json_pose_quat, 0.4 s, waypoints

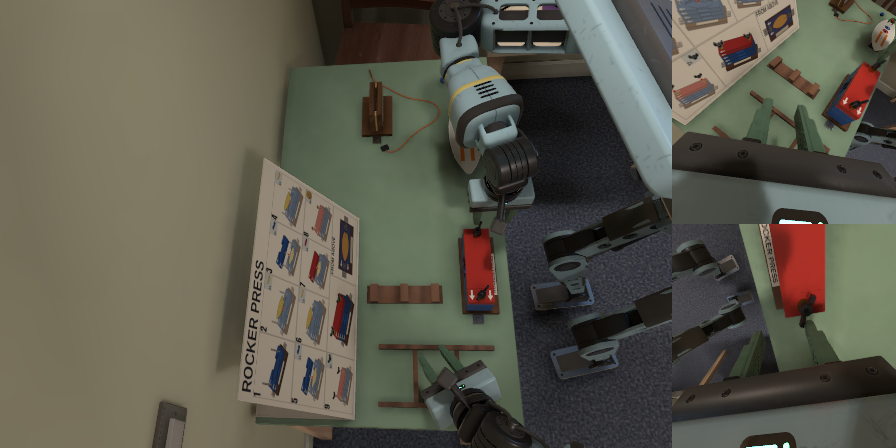R 361 -74 96, 0 0 -100, 99 -12 0, 51. L 538 191 142, 24 -75 -61, -95 -30 0, 29. Base. Camera 617 366 1093, 5 -44 -90, -98 14 -12
{"right": {"position": [0.361, -0.074, 0.096], "rotation": [0.000, -0.749, -0.662, -0.003], "gripper": 0.051}, "left": {"position": [0.538, 0.191, 0.142], "rotation": [0.260, 0.725, -0.529, 0.356], "gripper": 0.029}, "base": [0.000, 0.000, 0.000]}

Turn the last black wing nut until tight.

{"right": {"position": [0.348, -0.035, 0.096], "rotation": [0.002, -0.727, -0.686, 0.000]}}
